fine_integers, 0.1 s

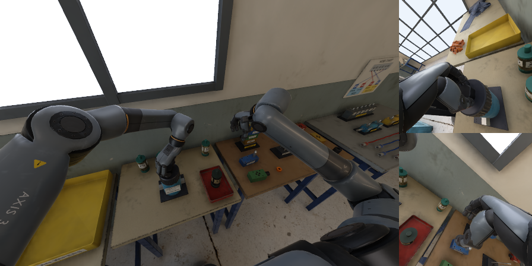R 511 -325 306, -1 -1 -100, 100 0 -1, 51, tips 17 13 123, 27 81 124, 6 81 124, -16 81 121. L 518 6 177, 1 -1 -100, 52 -86 1, 31, tips 17 -23 124, 25 -69 125, 6 -71 125, -14 -63 121. Base. Camera 133 -26 687, 73 -22 -65, -29 -96 0
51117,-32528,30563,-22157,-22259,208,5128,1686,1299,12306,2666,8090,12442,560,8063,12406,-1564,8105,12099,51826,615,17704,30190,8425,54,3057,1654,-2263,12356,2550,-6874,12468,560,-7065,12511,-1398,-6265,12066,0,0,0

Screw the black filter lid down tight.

50984,-32441,30656,-22166,-22269,195,5123,1699,1308,12308,2715,8097,12442,560,8158,12398,-1553,8077,12100,51560,692,17687,31403,736,95,1562,2205,-6568,10449,2353,-4406,11575,560,-5418,11928,-1416,-6256,12068,0,0,0
